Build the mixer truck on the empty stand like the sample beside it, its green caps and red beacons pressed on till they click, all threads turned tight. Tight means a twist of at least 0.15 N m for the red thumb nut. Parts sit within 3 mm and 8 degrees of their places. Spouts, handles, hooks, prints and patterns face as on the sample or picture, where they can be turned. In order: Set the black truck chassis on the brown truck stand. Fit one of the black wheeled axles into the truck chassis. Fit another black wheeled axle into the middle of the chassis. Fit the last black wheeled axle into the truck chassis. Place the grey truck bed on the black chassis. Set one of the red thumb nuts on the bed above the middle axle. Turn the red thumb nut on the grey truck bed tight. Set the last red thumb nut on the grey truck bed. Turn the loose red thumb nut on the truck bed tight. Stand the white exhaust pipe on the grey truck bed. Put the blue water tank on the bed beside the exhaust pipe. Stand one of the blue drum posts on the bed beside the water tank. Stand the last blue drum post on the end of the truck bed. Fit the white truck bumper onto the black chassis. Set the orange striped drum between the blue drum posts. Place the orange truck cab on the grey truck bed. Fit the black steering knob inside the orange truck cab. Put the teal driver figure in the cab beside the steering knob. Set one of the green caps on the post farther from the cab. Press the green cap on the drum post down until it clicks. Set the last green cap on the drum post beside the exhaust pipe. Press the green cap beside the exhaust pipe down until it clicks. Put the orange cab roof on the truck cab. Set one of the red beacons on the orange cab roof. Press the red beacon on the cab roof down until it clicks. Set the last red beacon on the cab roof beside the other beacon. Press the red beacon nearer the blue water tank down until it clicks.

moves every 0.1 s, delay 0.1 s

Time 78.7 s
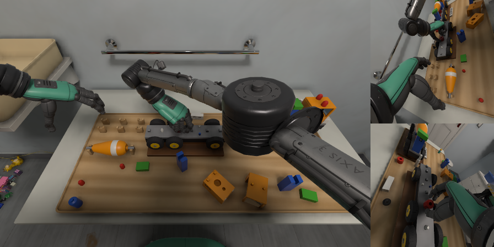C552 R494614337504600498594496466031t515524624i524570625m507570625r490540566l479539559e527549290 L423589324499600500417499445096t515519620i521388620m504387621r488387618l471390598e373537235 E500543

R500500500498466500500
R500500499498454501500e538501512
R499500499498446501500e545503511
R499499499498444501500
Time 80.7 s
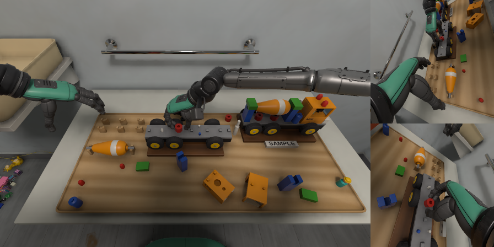C552 R495613336505600499401505515031t515524624i524570625m507570625r490540566l479539560e584542292 L423589324499600500417499445096t515519620i521388620m504387621r488387618l471390598e373537235 E500543

R501502499498451500500
R500501501498447500500
R499501500498448501500t500504500i500495500m500495500
R499500499498457501500t500505500
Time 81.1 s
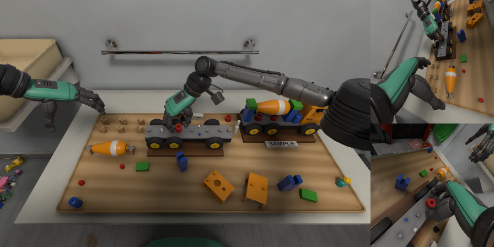C552 R495614337504600499415502448030t515524624i524570625m507569625r490540566l479539560e568552294 L423589324499600500417499445096t515519620i521388620m504387621r488387618l471390598e373538235 E500543

R500500499499469500500i500495500m500495500
R501500500500484499500t500501500i500499500m500499500
R501499500t500504499i499499499m500498499r500500499l500500499
Rr500500497l500500497
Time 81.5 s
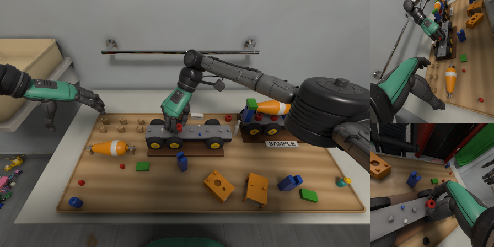C552 R495614337504600499432501426023t515528624i524565625m506567626r490540566l479539559e558552296 L423589324499600500417499445096t515519620i521388620m504387621r488387618l471390598e373538235 E500543

Rt500505499i500497500m500496499
Ri500497500m500495499r500500497
Rt501506499r500500497l501501498
R501500500500505500500t501507498i500497499m500494498l501501498
